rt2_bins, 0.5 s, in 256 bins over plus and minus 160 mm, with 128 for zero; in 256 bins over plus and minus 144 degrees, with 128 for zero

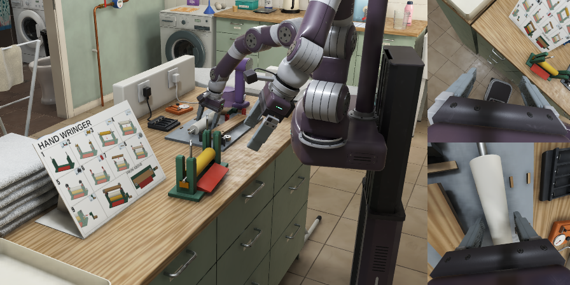R 525 -497 35, 26 -7 -96, 92 -28 27, 65. L 232 376 364, 49 -5 -87, 20 -97 16, 94. Base. Camera 111 1504 836, 17 -90 -40, -98 -19 0

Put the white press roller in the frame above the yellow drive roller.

0 128 128 128 128 128 128 165 128 128 128 128 128 128 0 128 128 128
